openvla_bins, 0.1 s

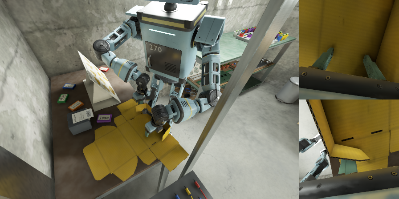R -64 52 941, -12 81 58, -77 29 -56, 0. L 18 190 817, -15 58 80, 80 -40 44, 78. Base. Camera 719, 2 -72 -69

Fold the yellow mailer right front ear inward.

134 135 121 130 130 126 0 128 128 128 128 128 128 180 128 128 128
